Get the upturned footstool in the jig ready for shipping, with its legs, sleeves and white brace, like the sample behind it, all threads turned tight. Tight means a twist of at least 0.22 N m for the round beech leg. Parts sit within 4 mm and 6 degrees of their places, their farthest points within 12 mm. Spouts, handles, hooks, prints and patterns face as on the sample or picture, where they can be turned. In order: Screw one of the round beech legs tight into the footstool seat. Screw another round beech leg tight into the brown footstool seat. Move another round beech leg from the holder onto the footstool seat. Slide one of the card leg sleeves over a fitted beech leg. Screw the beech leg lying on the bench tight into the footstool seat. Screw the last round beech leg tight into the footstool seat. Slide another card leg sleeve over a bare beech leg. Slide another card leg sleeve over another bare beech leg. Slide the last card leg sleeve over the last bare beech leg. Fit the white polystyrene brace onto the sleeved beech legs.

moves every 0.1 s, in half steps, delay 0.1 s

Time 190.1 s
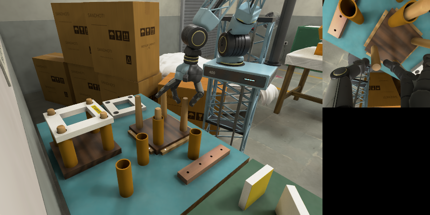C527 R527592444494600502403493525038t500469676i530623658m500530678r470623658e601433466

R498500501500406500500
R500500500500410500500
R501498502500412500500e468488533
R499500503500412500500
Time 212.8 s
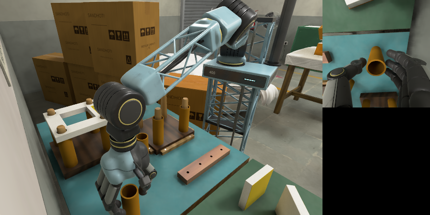C527 R478612336500600499416500446049t500462676i530534678m500535678r470535678e555507415

Rt500503499i500499499m500499499r500499499
Rt500504498i500500499m500497498r500500499
hold
R500496500t500506499i500498500m500493499r500498500
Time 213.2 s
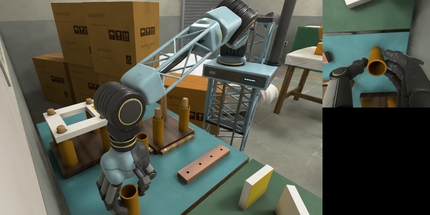C527 R478612336500600499416499446044t500466676i530530677m500534678r470530677e555507415

R500478500t500505499
R499454503
R499420512
R500396525i500499500
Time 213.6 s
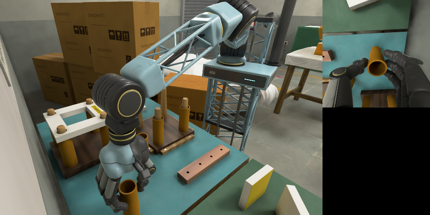C527 R478602337500600499416499446043t500467676i530528677m500534678r470528677e556501417

R498392548m500492499
R498404573e529408534
R496424595502502499500e532406540
R496442608e529408546
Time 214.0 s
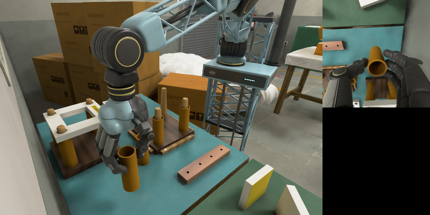C527 R477583348499600499416499446043t500467676i530527677m500534679r470528677e560486422

R496454617502502499500e525412552
R496460622e522420554
R495462623502502499500e520426555
R494462621
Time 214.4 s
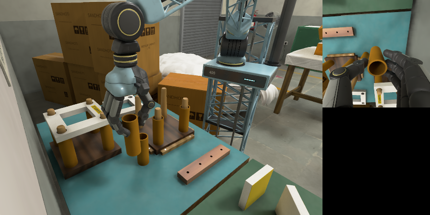C527 R476574373500600499415499447043t500467676i530527677m500534679r470528677e566467433

R494462621
R494462621502502499500
R495464623
R494464621e513448559
